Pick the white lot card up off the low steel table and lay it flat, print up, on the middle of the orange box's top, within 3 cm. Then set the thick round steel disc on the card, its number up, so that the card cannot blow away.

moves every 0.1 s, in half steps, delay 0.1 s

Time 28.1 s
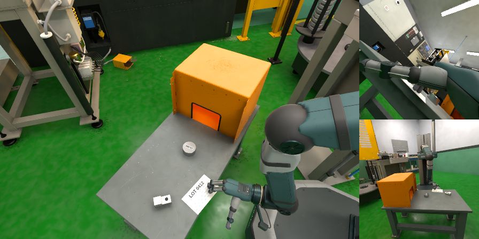C550 R523678318428565523438424520046t610489568i520548621m506552624e554580312

Rt488490510i500497500m499493494
Rt488492510m500493493
Rt486493512i499497498
Rt483494514i499500499m501496498
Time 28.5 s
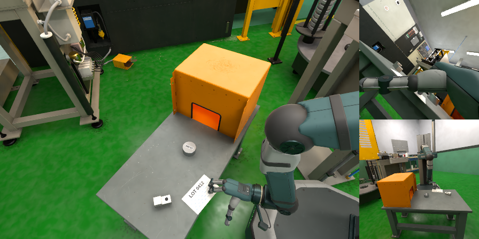C550 R523678318428565523438424520054t596478582i521547622m504547618e554580312

Rt483496513i499502499m501499502
Rt486504514i500502501m500500504
Rt485506513i500500499m501501504
Rt483505513m501503505
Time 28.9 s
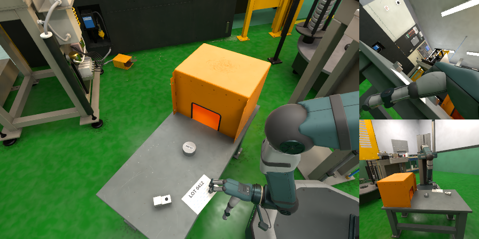C550 R523678318428565523438424520058t576474599i520548622m504546618e554580312

Rt482501509i500499499m502504504
Rt480499508
Rt481499506m500500499
Rt479500505i501499500m499496495
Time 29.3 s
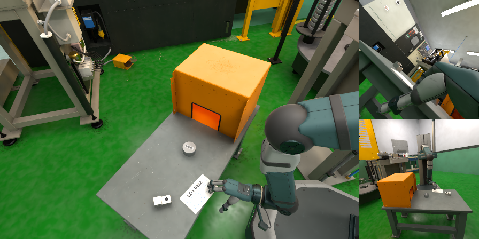C550 R523678318428565523438424520057t554478614i520548621m506552624e554580312

Rt482500504i501498501m498495495
Rt482501502i501497500m499493494
Rt481501501i500496499m500493494
Ri499496498m501494496
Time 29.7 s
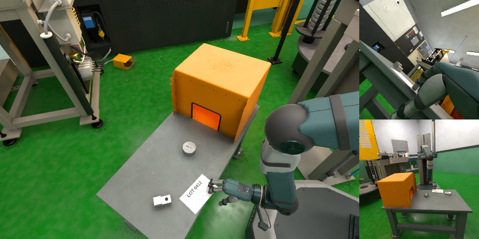C550 R523678318428565523438424520053t530481620i522548622m504548619e554580312

Ri498496497m501496499
Rt497504502i498500499m501498503
Rt499516505i499502501m501500504
Rt498521505i501503502m501502505
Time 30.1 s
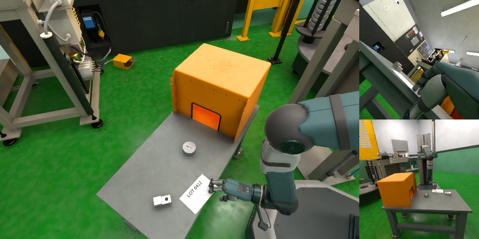C550 R523677318428565523438424520051t516480620i520546621m505545617e554580312

Rt498533505i501500500m501505505
Rt498533502m500505503
Rt500532500i500499499m499503500
Rt502524498i500499499m498500497
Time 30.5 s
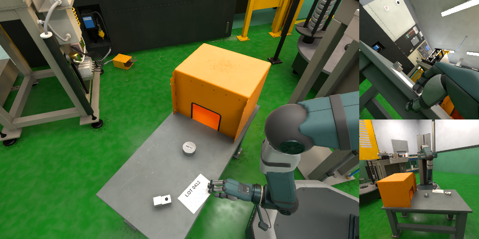C550 R523678318428565523438424520022t513513627i521548622m506551624e554580312

Rt502515498i499498498m498498496
R498502500t503521495i499496497m500497497
Rt503526492i499494497m501496499
Rt503529490i500492496m502494498
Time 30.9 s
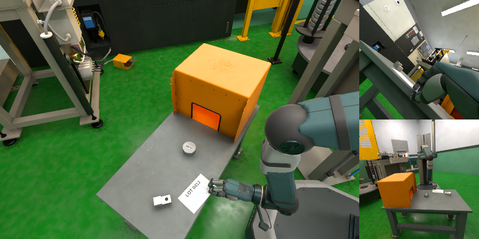C550 R524678317428566523438425521006t515530626i520549621m504551620e554581312

Rt503529488i500490496m501491497
Rt501529487i500490497m500489496
R492502501t500530486m499488495
R496496500t499531485i498490496m500487493
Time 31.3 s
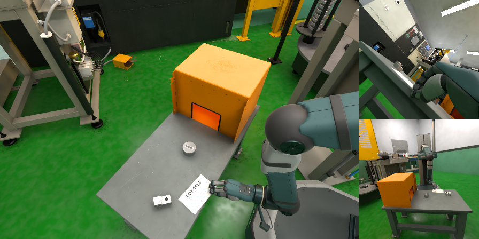C550 R524678317428566523437425521000t517535625i521548622m506550621e554580312

R500488498t498532485m500487492
R498468498500500498500t497531486i498491494m500487490
R496450502498500496500t498530487i501494496
R487428507497500488500t499527489i502496497m502489491
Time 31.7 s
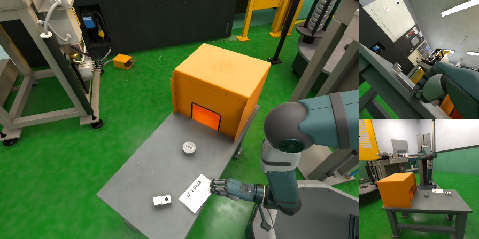C550 R524675317428566523437425520000t513536624i518547622m504548621e552578312

R481410512494502479500t500525491
R477404514492502475500
R479410514492502475500
R483430510494502481500
